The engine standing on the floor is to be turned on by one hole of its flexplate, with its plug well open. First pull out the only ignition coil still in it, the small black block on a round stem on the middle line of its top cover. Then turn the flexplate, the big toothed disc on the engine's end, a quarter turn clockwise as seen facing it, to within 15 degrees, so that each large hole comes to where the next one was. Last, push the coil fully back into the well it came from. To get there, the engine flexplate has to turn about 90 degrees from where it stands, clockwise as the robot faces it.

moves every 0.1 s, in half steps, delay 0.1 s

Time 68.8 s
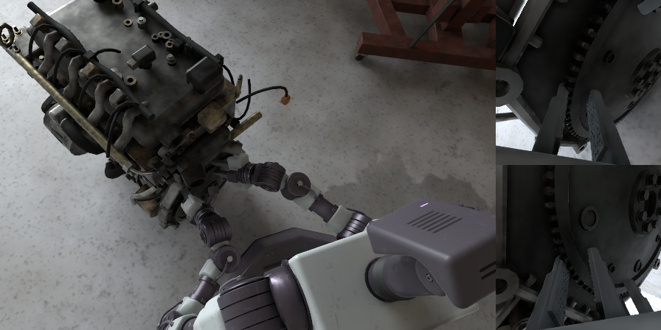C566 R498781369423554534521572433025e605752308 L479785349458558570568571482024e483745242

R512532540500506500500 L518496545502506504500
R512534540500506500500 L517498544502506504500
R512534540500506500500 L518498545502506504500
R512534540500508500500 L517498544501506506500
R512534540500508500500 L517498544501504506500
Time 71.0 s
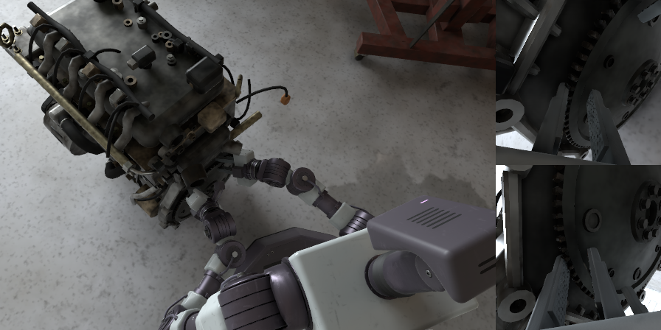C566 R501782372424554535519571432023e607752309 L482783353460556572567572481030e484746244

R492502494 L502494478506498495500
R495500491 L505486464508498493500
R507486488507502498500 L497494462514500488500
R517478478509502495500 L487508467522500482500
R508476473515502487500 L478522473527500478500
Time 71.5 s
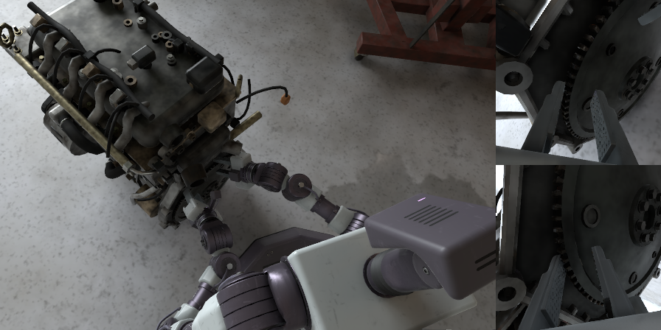C566 R501780369427556539523574437034e608753306 L481783346463553577573568488034e478741235

R491484473520500480500 L478526476527500475500
R475486473526500477500 L478528486526502477500
R471490472526502477500 L478528493523502480500
R470496474524502476500 L484524505515502487500
R468502480522502479500 L490516513
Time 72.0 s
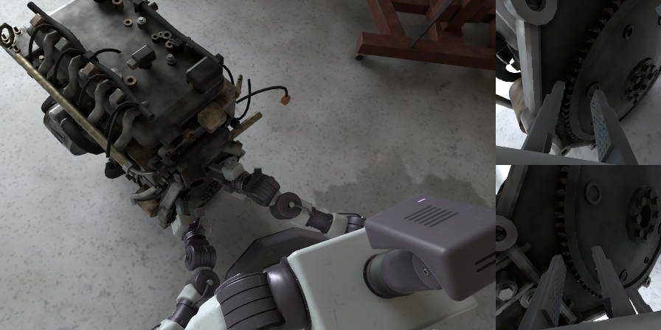C566 R496778363437560550536579451034e603751307 L476790343472542586583555500034e471735229

R472508494514500485500 L493506515
R482512504 L498504509
R491510508 L499500504
R494506505
hold
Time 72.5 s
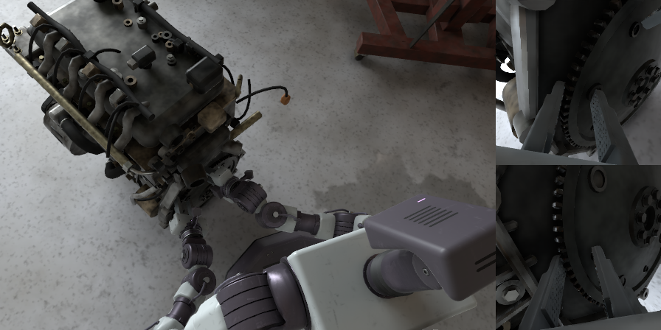C566 R492780362441561554542579456034e597750309 L475791345473542587584555500034e471735230

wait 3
R502500501
hold
hold
R499502502502500501466 L500500500500500500466
L500500503
R498502503
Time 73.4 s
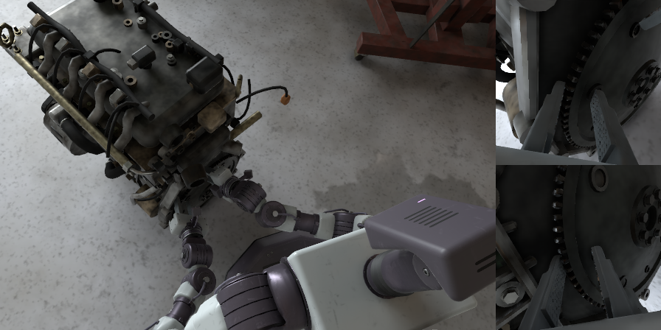C566 R492780363441560554542580456030e597750309 L475791345473542587584555499030e471735230

hold
hold
R498498503
hold
hold
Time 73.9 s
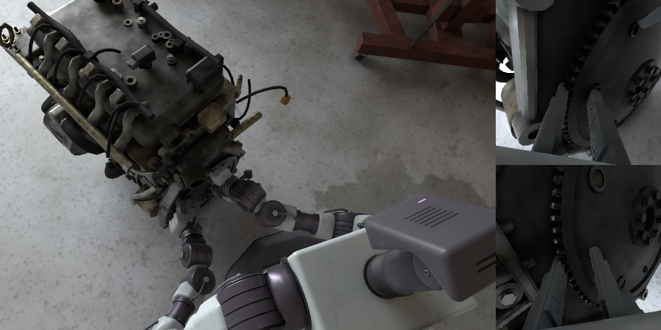C566 R492780363442562553543579455029e597750309 L475791345474543587584554498024e470735230

hold
R494504511501502506500 L497500513499496504500
R494508518498502509500 L497502520496496505500
R496510522495502509500 L498500526494498508500
R496512525495502509500 L499498530495498509500
R499512527497504510500 L501496531495500509500
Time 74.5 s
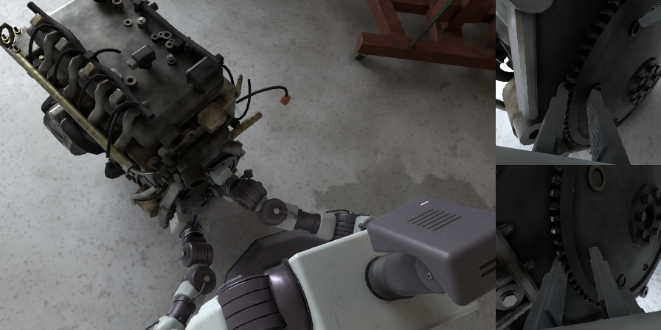C566 R492780363440562550541578453028e598750308 L475791345472545585583556497024e471736231

R501512531497504510500 L503494535495500509500
R504514534497504510500 L505492536497500508500
R505514536498504509500 L506492538498502509500
R506514538499506507500 L508490542499502507500
R509514540499506507500 L510488543502502507500
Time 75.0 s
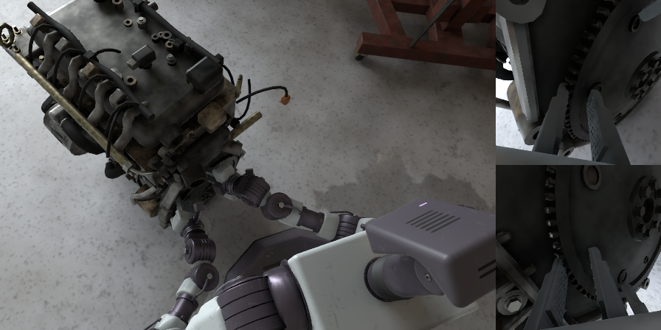C566 R492780363436561546538578449027e599751307 L475791345469549581580560494024e472737232

R511516541499508507500 L511488544504502505500
R512516543501508506500 L513486545504504505500
R511516544502508504500 L513486545504504505500e504514534
R511518544502508504500 L513486545
R511518544502508504500 L514486547506504505500
